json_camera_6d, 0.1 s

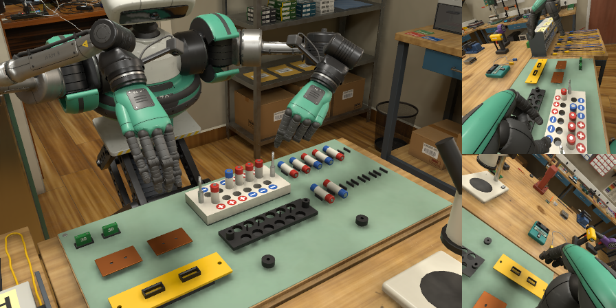R -121 19 763, 3 87 48, 52 40 -76, 96, tips 15 -12 123, 21 106 124, 4 106 125, -13 107 122, -28 104 102. L 108 -34 973, -37 73 57, 40 -42 81, 11, tips 16 -29 124, 15 -66 126, 7 -44 73, -10 -40 63, -21 -39 59. Base. Camera 1475, -3 -87 -49
{"right": {"position": [-0.121, 0.019, 0.763], "rotation": [0.856, -0.270, 0.442, 0.517, 0.403, -0.755], "gripper": 0.096, "thumb": [0.015, -0.012, 0.123], "index": [0.021, 0.106, 0.124], "middle": [0.004, 0.106, 0.125], "ring": [-0.013, 0.107, 0.122], "little": [-0.028, 0.104, 0.102]}, "left": {"position": [0.108, -0.034, 0.973], "rotation": [-0.837, -0.529, 0.137, 0.401, -0.425, 0.812], "gripper": 0.011, "thumb": [0.016, -0.029, 0.124], "index": [0.015, -0.066, 0.126], "middle": [0.007, -0.044, 0.073], "ring": [-0.010, -0.040, 0.063], "little": [-0.021, -0.039, 0.059]}, "base": [0.000, 0.000, 0.000]}

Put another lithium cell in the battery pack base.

{"right": {"position": [-0.121, 0.019, 0.763], "rotation": [0.856, -0.270, 0.442, 0.517, 0.404, -0.755], "gripper": 0.096, "thumb": [0.015, -0.012, 0.123], "index": [0.021, 0.106, 0.124], "middle": [0.004, 0.106, 0.125], "ring": [-0.013, 0.107, 0.122], "little": [-0.028, 0.104, 0.102]}, "left": {"position": [0.151, -0.034, 0.963], "rotation": [-0.758, -0.561, 0.333, 0.592, -0.377, 0.712], "gripper": 0.011, "thumb": [0.016, -0.029, 0.124], "index": [0.015, -0.065, 0.126], "middle": [0.007, -0.044, 0.074], "ring": [-0.010, -0.041, 0.064], "little": [-0.021, -0.039, 0.060]}, "base": [0.000, 0.000, 0.000]}
